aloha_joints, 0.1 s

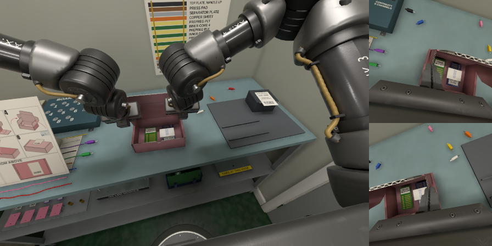R joints 121 5 -114 118 -70 -14 24, 538 -68 161, 56 -1 -83, -4 -100 -2, 2. L joints 121 14 -116 124 -70 -17 21, 538 126 159, 56 2 -83, 5 -100 2, 2. Torso joints 705. Base. Head -10 47. Camera 129 -14 541, 67 -12 -73, -17 -98 0
[2.109, 0.240, -2.018, 2.161, -1.227, -0.294, 0.367, 0.02, 2.112, 0.088, -1.993, 2.060, -1.223, -0.240, 0.418, 0.02, 0.705, 0.000, 0.000, 0.000, -0.175, 0.820]

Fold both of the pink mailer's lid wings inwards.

[2.124, 0.082, -2.160, 2.317, -1.273, -0.559, 0.700, 0.00, 2.139, -0.068, -2.127, 2.205, -1.251, -0.469, 0.732, 0.00, 0.704, 0.000, 0.000, 0.000, -0.174, 0.820]
